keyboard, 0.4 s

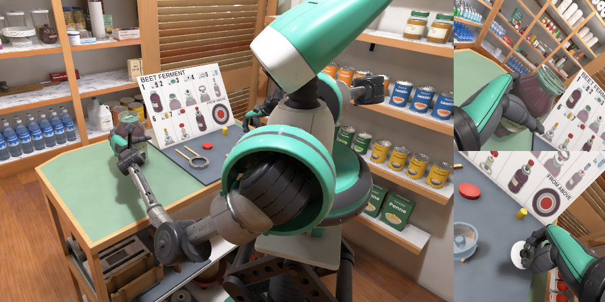R 140 615 1208, 0 100 -1, -70 1 71, 17, tips 15 27 124, 23 61 125, 7 57 125, -10 40 64, -21 39 58. L -309 529 981, 25 19 95, 97 1 -26, 96, tips 15 10 124, 21 -117 116, 4 -112 123, -13 -113 118, -28 -109 99. Base. Camera 652, 3 51 86, 100 -6 0

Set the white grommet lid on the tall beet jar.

R> a8 r69 s4 x15 thumb 0 1 0 index 0 -1 1 middle 0 -1 -1 ring 0 0 -2 little 0 0 -3 L> x1
